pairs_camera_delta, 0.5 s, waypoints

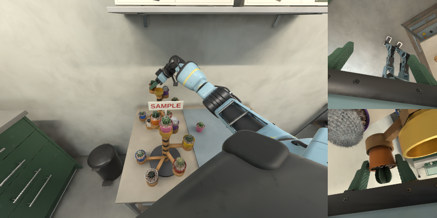R -72 -154 711, -69 44 58, -23 62 -75, 51. L -472 180 51, 0 76 64, 68 -47 56, 110. Base. Head -32 40. Camera 591, 0 -77 -64

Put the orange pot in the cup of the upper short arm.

R: position x=+0 y=+2 z=+1 grip=+13 | L: position x=+0 y=+0 z=+0 | base forward=+0 left=+0 turn_left=+0.0
